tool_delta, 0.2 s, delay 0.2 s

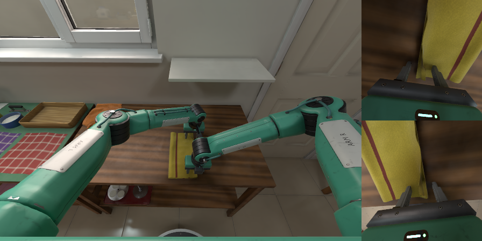R 67 665 311, -7 100 6, 100 7 1, 56. L 65 665 524, -6 99 10, -100 -6 -1, 55. Base. Head 0 45. Camera 680, 0 71 70, 100 0 0

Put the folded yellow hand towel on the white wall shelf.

R500499502501500500494 L499501503500499500495 B500500500
